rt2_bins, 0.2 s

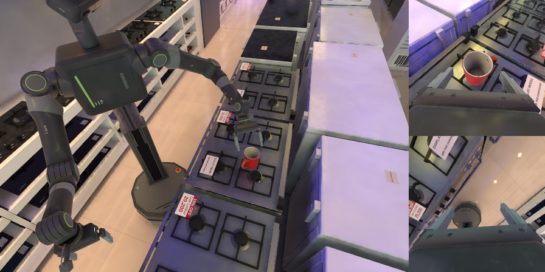R 641 -233 198, 0 0 -100, 0 -100 0, 110. L 463 517 101, 75 -19 -63, -24 -97 0, 110. Camera 998 91 953, -63 22 -75, 42 90 -8

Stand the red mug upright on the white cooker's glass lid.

0 128 128 128 128 128 128 0 107 133 149 128 128 128 0
